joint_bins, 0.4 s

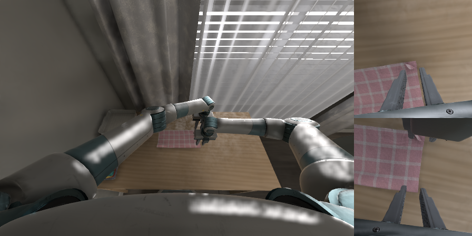R joints 53 39 -94 111 50 -73 79, 460 -162 818, 4 5 -100, 0 -100 -5, 30. L joints 58 -15 -87 45 -121 80 62, 583 -163 819, -4 6 -100, -1 -100 -6, 30. Torso joints 876. Base. Head 0 54. Camera 129 -3 1591, 58 0 -82, 0 -100 0

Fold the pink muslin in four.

127 127 128 124 128 130 126 60 126 130 126 122 130 123 122 59 128 128 128 128 128 128
